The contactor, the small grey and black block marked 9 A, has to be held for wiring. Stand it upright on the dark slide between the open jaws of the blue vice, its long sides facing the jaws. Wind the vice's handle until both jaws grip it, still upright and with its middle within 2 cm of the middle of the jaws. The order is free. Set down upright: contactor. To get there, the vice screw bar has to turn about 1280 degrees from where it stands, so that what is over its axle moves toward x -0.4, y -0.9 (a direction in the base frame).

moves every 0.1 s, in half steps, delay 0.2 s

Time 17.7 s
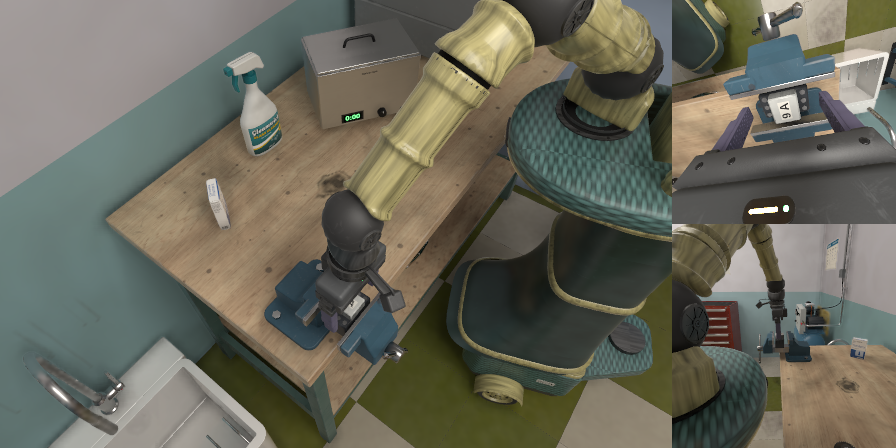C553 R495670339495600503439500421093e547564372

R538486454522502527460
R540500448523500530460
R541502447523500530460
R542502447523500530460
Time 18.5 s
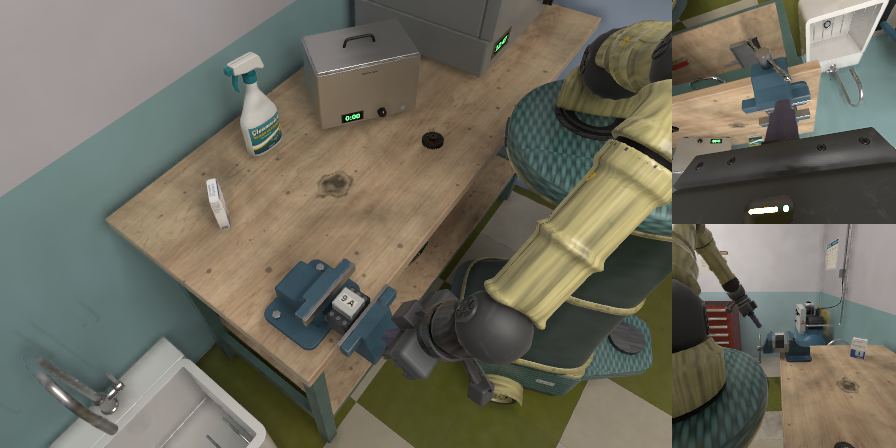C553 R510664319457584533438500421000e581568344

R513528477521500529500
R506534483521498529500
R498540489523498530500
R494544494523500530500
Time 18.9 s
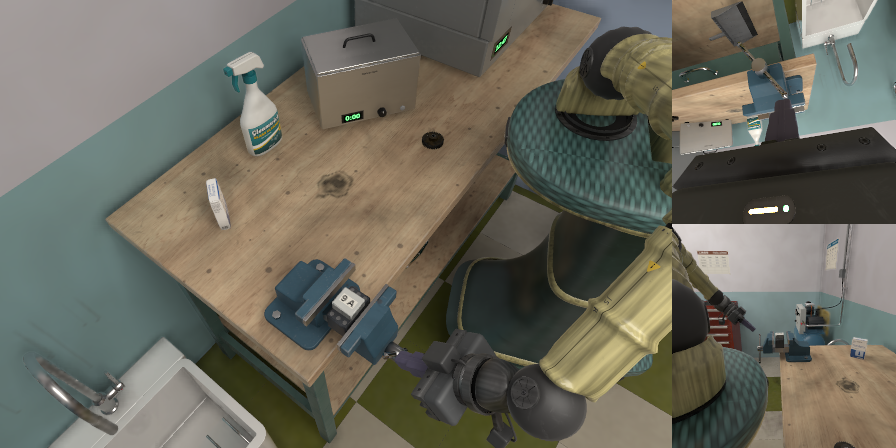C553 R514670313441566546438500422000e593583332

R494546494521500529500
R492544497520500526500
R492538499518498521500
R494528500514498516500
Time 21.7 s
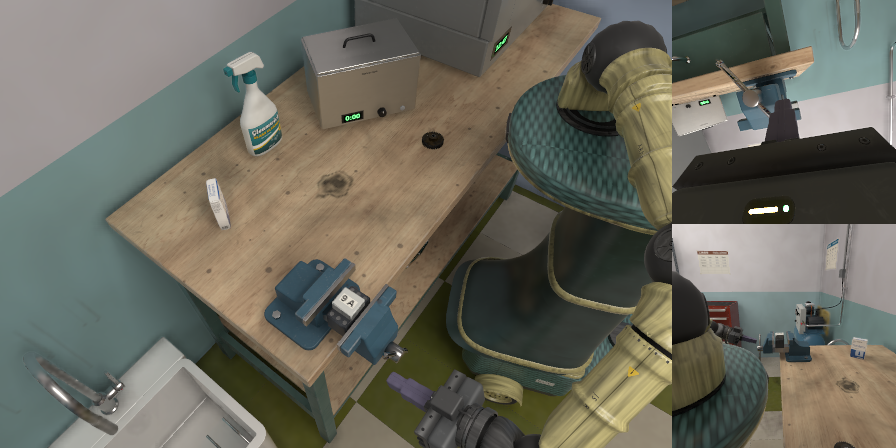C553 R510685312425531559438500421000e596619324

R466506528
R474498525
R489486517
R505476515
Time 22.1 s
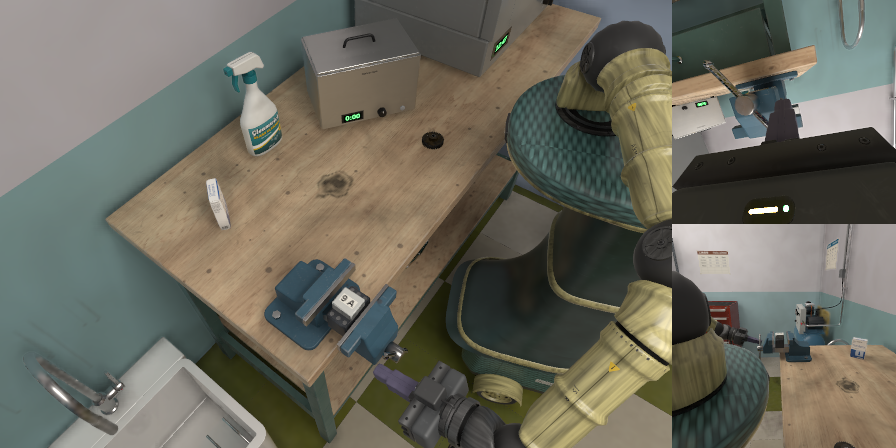C553 R504686317425531559438500421000e593620324

R513468522e423404525
R519466537e409386535
R532462552
R544470567
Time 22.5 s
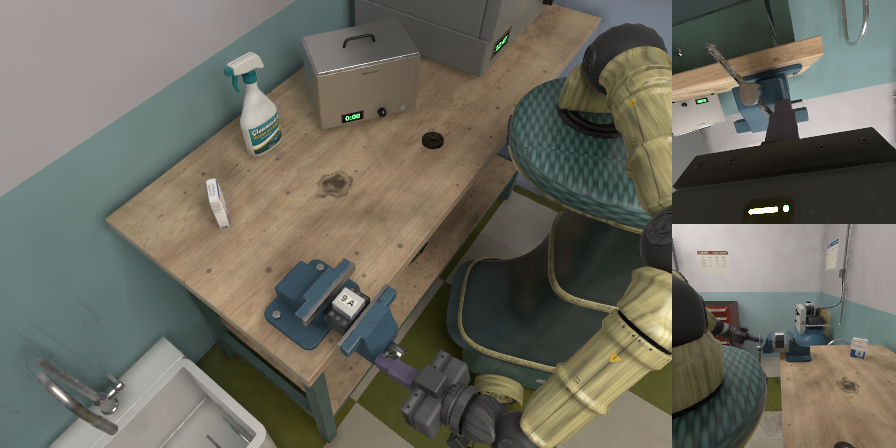C553 R506683320426531559438501422000e592613325

R553514570
R551550565
R531582539
R509596510
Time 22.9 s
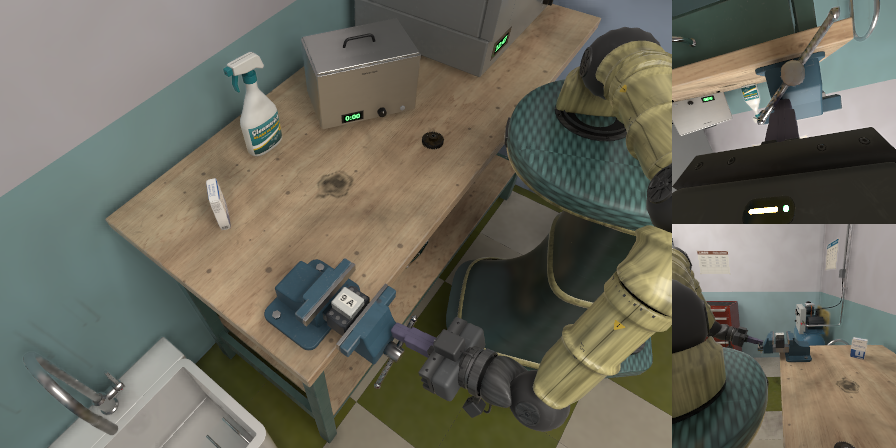C553 R514682333424531558439499421000e588597328

R478598477
R456582450
R434540425e445570510
R434496425499498496500e448536513
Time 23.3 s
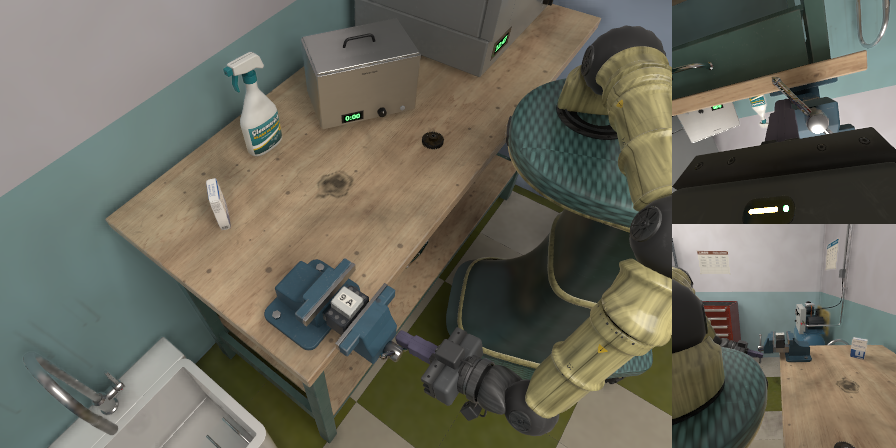C553 R515698332425529559438499422000e588611326

R446446438
R466416464
R496402501
R521402531
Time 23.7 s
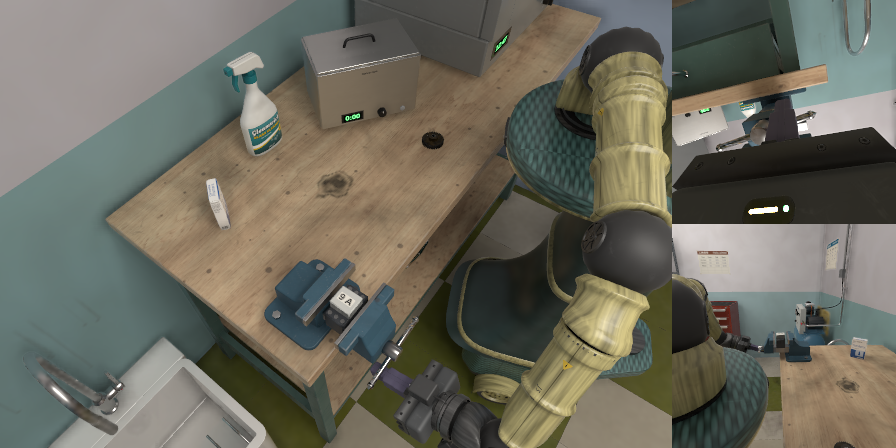C553 R504694320426531559438500422000e579620328

R543430558
R554480579
R549526577
R545558569e514526490
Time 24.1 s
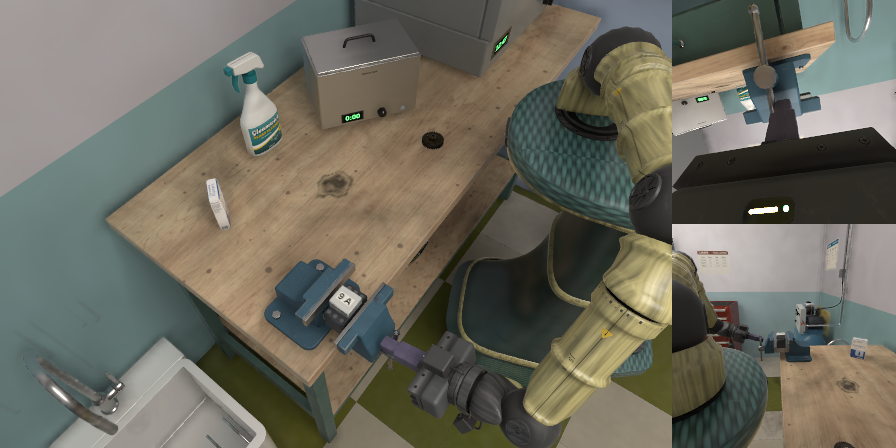C553 R509680326424531557440499420000e585600328

R522588533e496564488
R495598496
R466592464
R450566439
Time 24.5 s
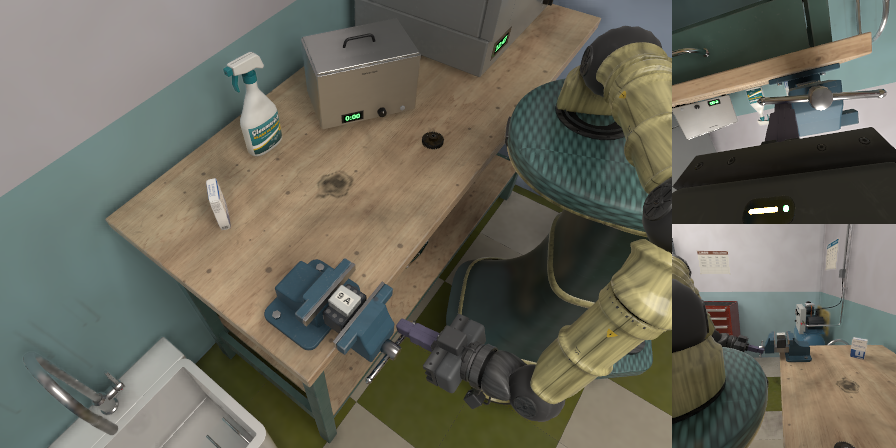C553 R516691336424529558439499421000e589603327

R436520424
R439480427
R452436444
R475408474
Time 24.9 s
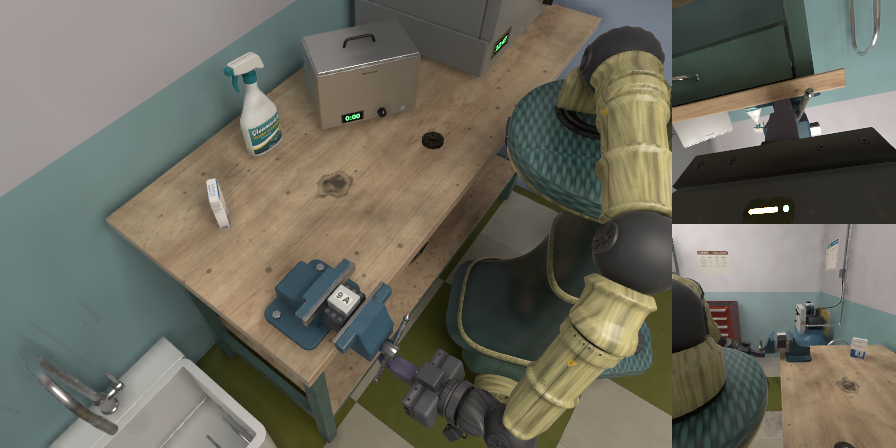C553 R506700325426530559438500422000e582620327

R502400511e511400506
R524406539
R546446566
R558494576
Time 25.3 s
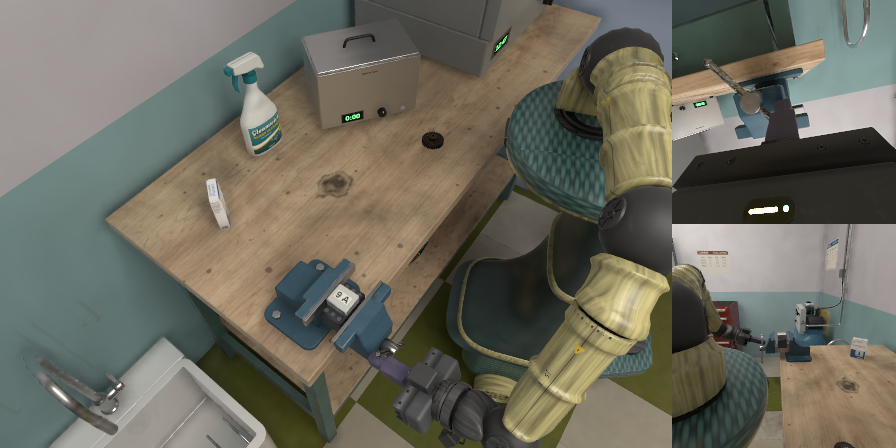C553 R504683323425531558438500421000e580609328

R553538570
R543570558
R515592518
R488600485e476594491
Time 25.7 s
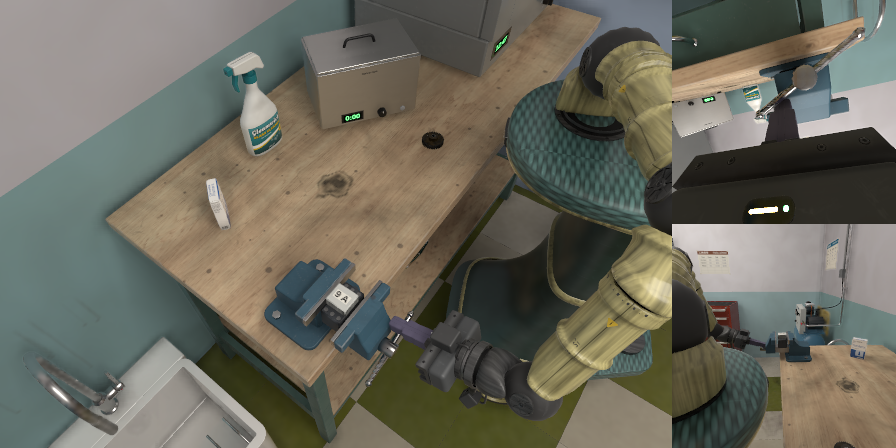C553 R514684336424531558439499421000e588597328

R459584453e455594501
R442556430
R437506426
R440464430
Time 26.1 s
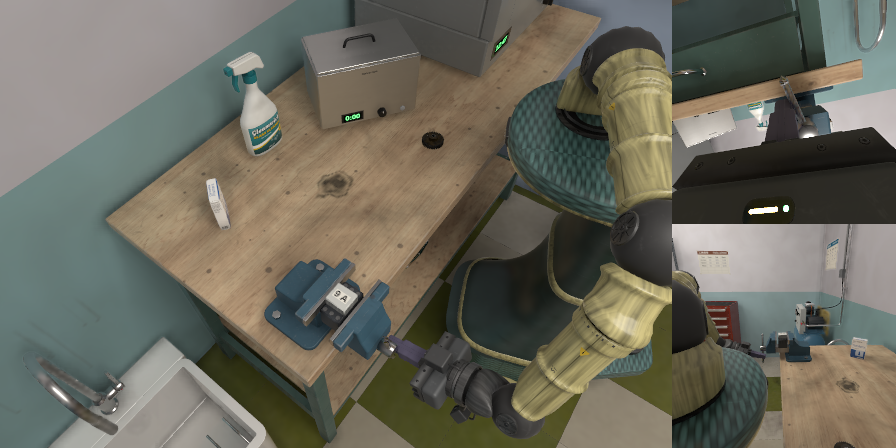C553 R510700331425530559438500421000e584614327

R456426452
R482404485
R512404521
R532414548
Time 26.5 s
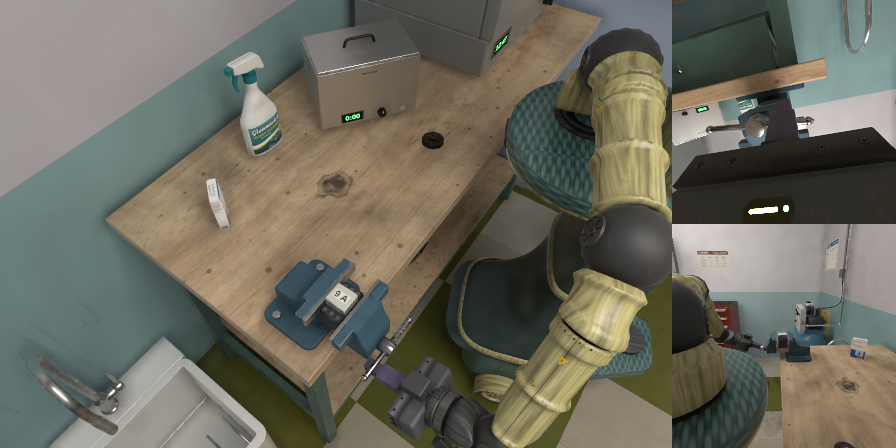C553 R501692321426532559438501422000e578617328

R551462571e537422505
R556508575e530462500
R548550566e518514492
R534580546
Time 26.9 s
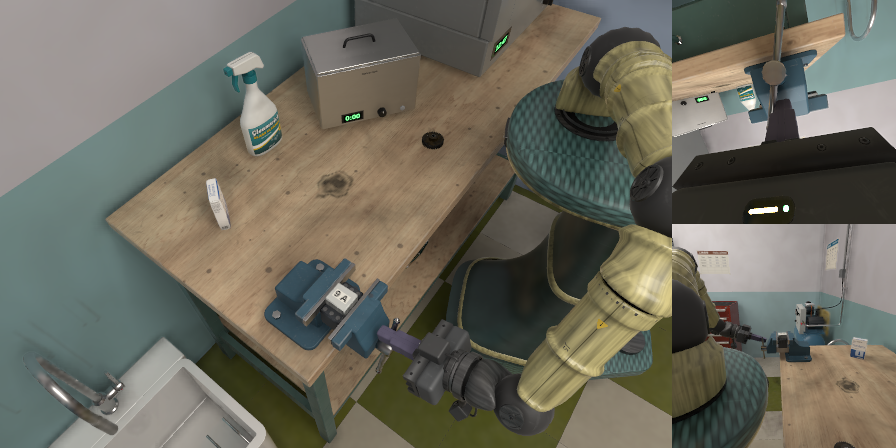C553 R508680331424531557439499420000e584598329

R505598508
R480598480
R462578457
R451550442
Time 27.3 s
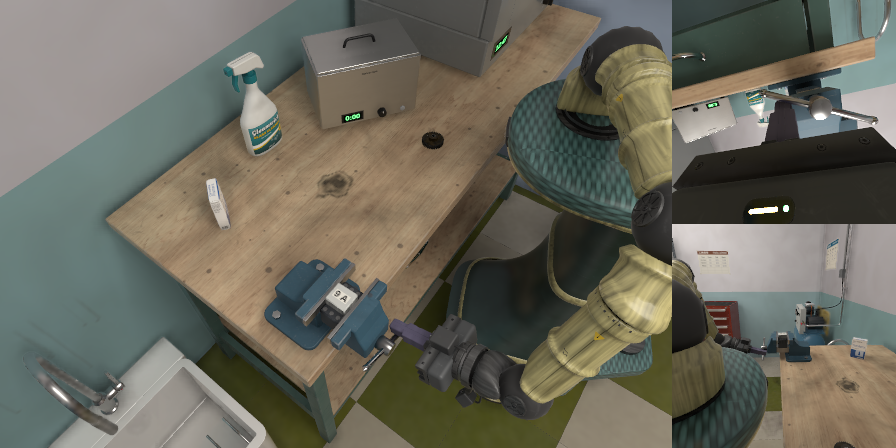C553 R513694337424529559439499421000e587605327

R459524453
R470506466
R483500481
hold
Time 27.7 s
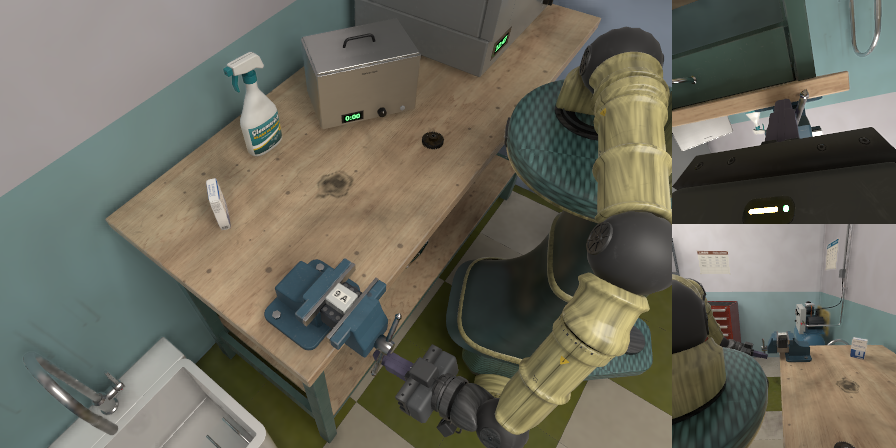C553 R504702328425530559438500421000e579621328

hold
hold
hold
hold
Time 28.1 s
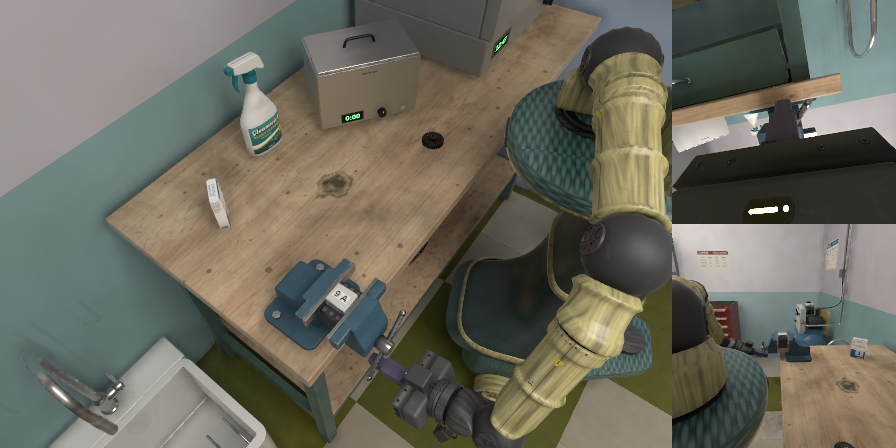C553 R504702327425531559438500421000e579621328

R505500498
R506500496
hold
R503500499
hold
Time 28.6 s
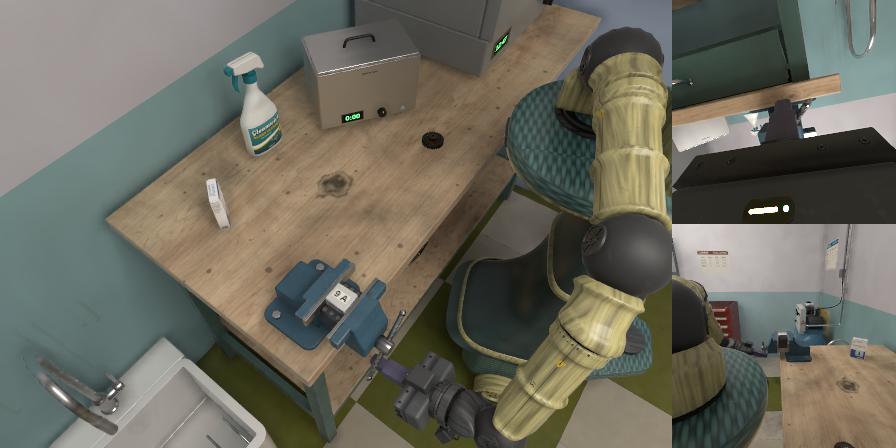C553 R504702326425531559438500421000e579621328

hold
hold
R497498497
R494496494
R492494493
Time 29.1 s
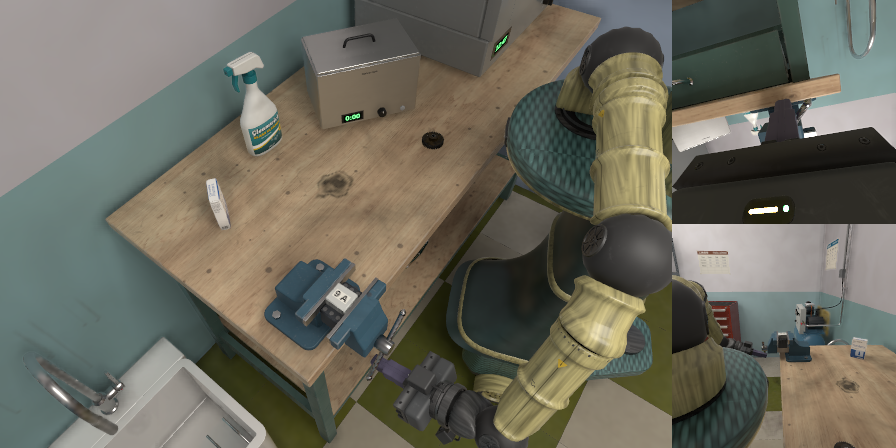C553 R505702326425531559438500421000e580621328

R491494490
R491494490
R491492490
R491490490
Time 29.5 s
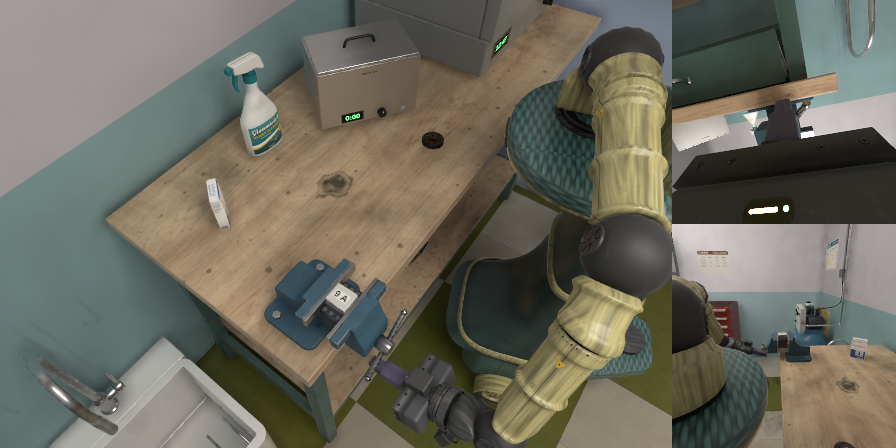C553 R504701325425531559438500421000e579622328

R491490490
R491490490
R491488490
R490486488
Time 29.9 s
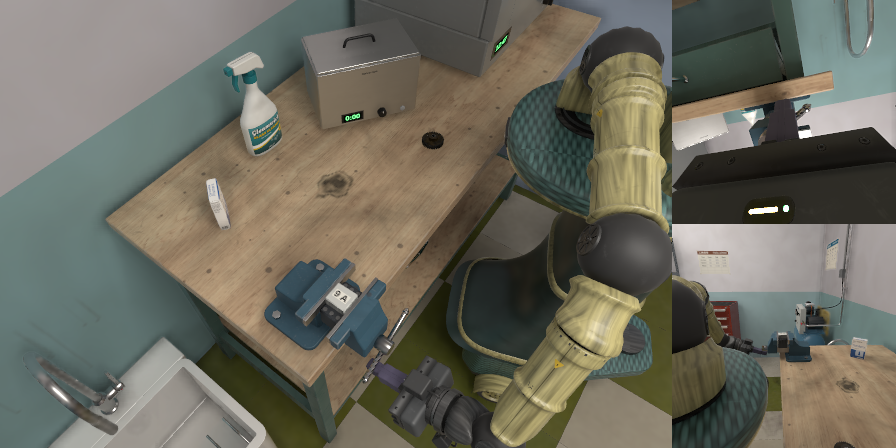C553 R503700323425531559438500422000e578622328

R488484487
R498502499500498500500
R498504499
hold
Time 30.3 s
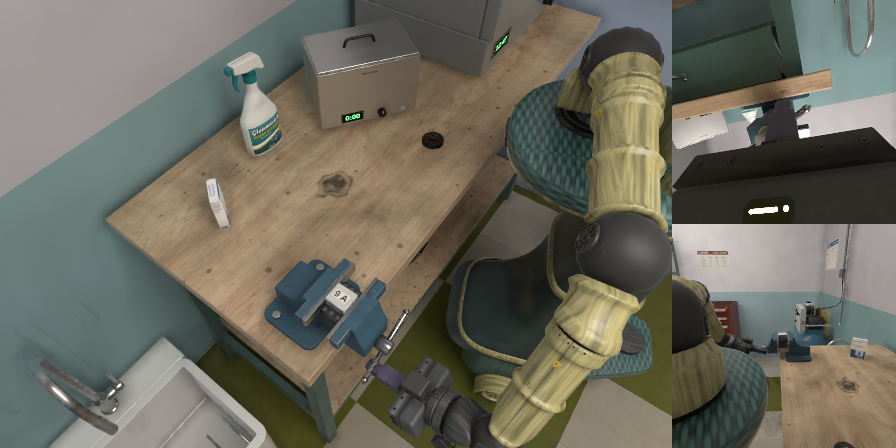C553 R502699323426531560437501422000e578621328

hold
hold
hold
R509502493499500502500
R521502484
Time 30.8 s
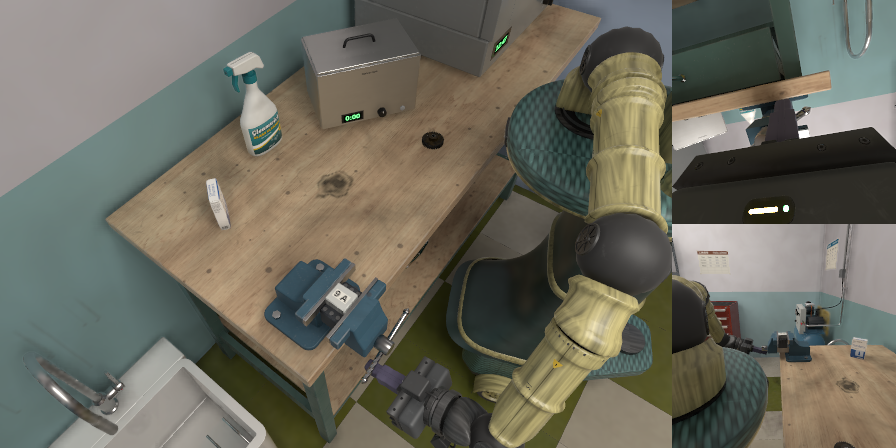C553 R502699323425531559438501421000e578622328

R542498473
R555488465500500500540
R559468462500500500540
R550456463500500500540
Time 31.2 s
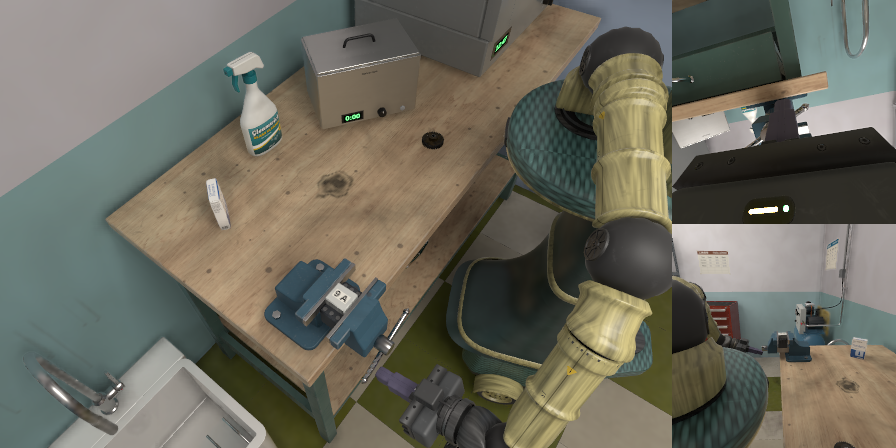C553 R508699319425531559438500421001e581622327

R535460472500500500540
R521476484500500500540
R508488495500500500537
R503496499
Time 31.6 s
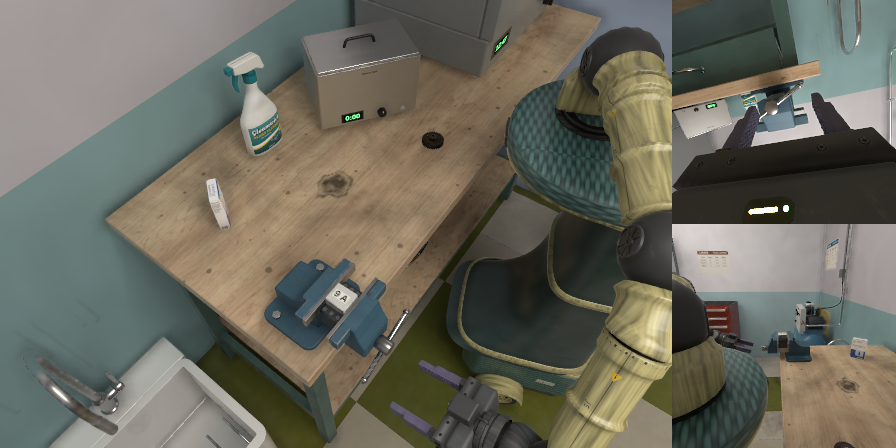C553 R517691312425531558438500421084e588618325

hold
hold
hold
hold
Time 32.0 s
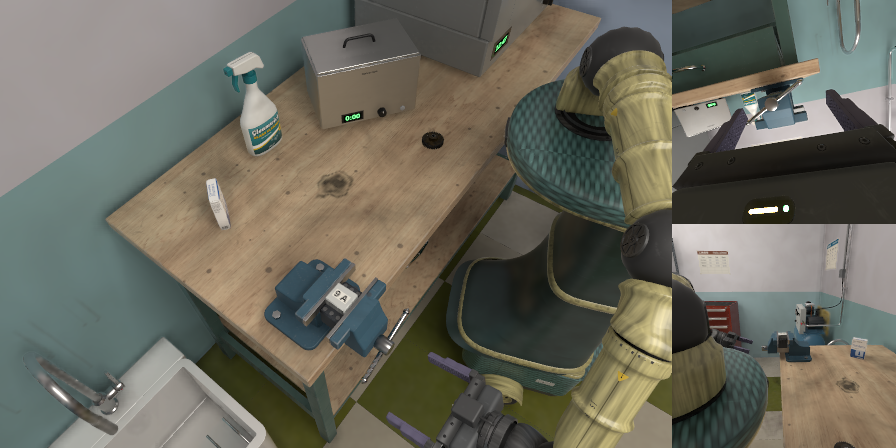C553 R518691311425531558438500421110e588617325

hold
hold
hold
hold
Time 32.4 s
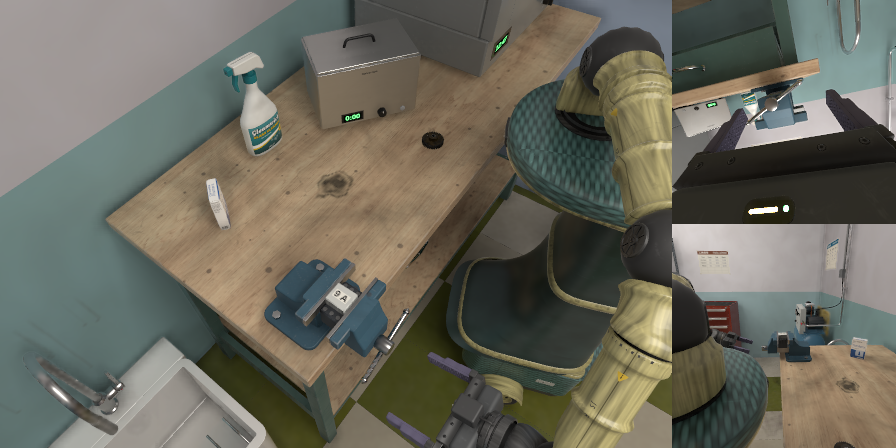C553 R518691311425531558438500421110e588617325

hold
hold
hold
hold
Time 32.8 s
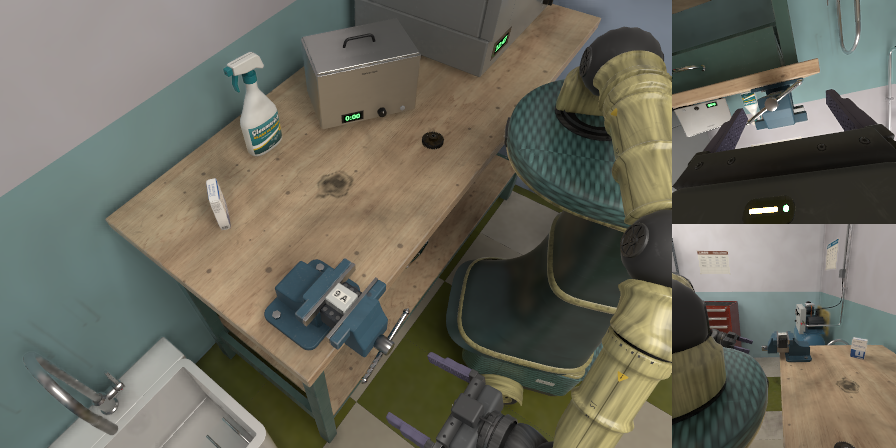C553 R518691311425531558438500421110e588617325

done
